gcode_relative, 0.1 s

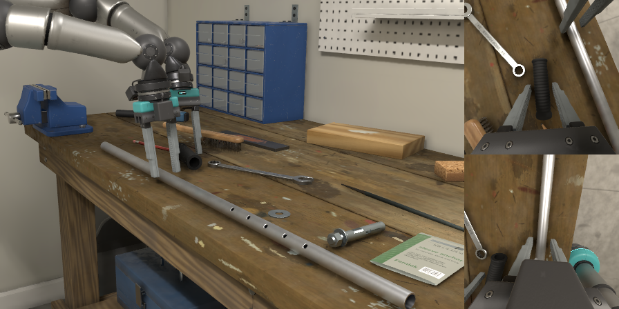R 569 7 29, 14 -4 -99, -70 -71 -7, 36. L 570 161 29, 20 -32 -93, -86 -52 -1, 44. Camera 895 -1005 332, -18 95 -25, 98 19 1

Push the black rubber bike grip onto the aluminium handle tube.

T2 G91 G1 X-0.1 Y-0.1 Z-0.8
